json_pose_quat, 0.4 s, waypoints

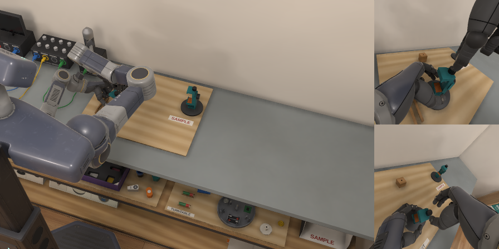R 537 -68 988, 2 1 -100, 39 -92 -1, 32, tips 15 24 124, 24 70 125, 6 70 125, -10 40 66, -21 39 59. L 543 -44 889, -25 -75 -62, -95 32 0, 50, tips 15 -14 124, 24 -79 125, 7 -80 125, -10 -41 65, -22 -40 58. Base. Camera -529 -680 2255, 60 17 -78, 31 -95 3
{"right": {"position": [0.537, -0.068, 0.988], "rotation": [0.005, -0.980, -0.199, -0.009], "gripper": 0.032, "thumb": [0.015, 0.024, 0.124], "index": [0.024, 0.070, 0.125], "middle": [0.006, 0.070, 0.125], "ring": [-0.010, 0.040, 0.066], "little": [-0.021, 0.039, 0.059]}, "left": {"position": [0.543, -0.044, 0.889], "rotation": [0.357, 0.525, -0.730, 0.255], "gripper": 0.050, "thumb": [0.015, -0.014, 0.124], "index": [0.024, -0.079, 0.125], "middle": [0.007, -0.080, 0.125], "ring": [-0.010, -0.041, 0.065], "little": [-0.022, -0.040, 0.058]}, "base": [0.000, 0.000, 0.000]}

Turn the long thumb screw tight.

{"right": {"position": [0.540, -0.109, 1.008], "rotation": [0.053, -0.947, -0.290, -0.128], "gripper": 0.033, "thumb": [0.014, 0.023, 0.124], "little": [-0.021, 0.039, 0.060]}, "left": {"position": [0.555, 0.029, 0.921], "rotation": [0.291, 0.596, -0.692, 0.285], "ring": [-0.010, -0.040, 0.066], "little": [-0.021, -0.039, 0.060]}}
